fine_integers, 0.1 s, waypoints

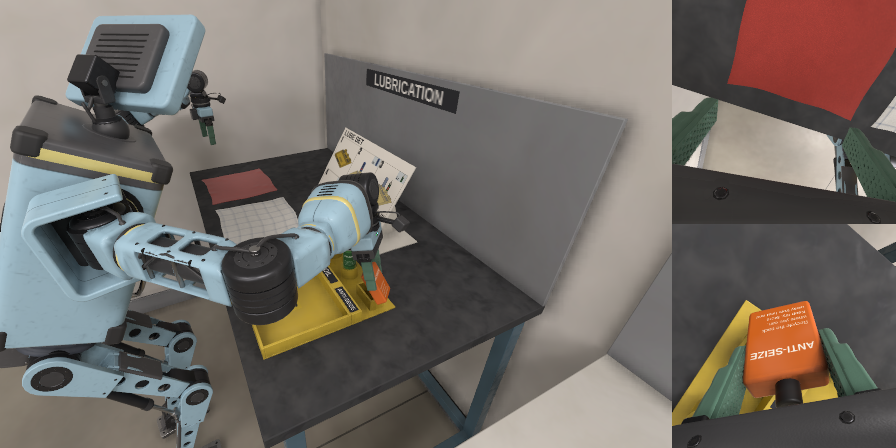R 531 -448 112, 4 -29 -96, -75 -64 16, 60. L 422 481 211, -1 0 -100, 0 -100 0, 110. Base. Camera 148 -901 629, 45 72 -53, 84 -54 -1
53110,-44808,11192,26314,-11770,2211,5965,42205,48107,21145,-31392,1,124,11000,0,0,0

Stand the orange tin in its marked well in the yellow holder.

53310,-44510,11416,26906,-11003,1555,4967,42154,48182,21159,-31409,-2,-1,11000,-38,60,1
